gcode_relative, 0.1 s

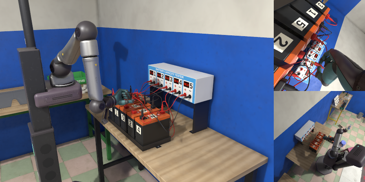R 365 -304 1073, 93 -35 -7, 35 94 4, 0, tips 18 36 105, 19 55 108, 7 45 63, -10 43 56, -22 41 51. Base. Camera -217 -1295 1502, 49 81 -32, 85 -52 -2

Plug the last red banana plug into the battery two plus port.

G91 G1 X0.0 Y0.0 Z0.0 A0.0 B0.0 C0.0 S0.2
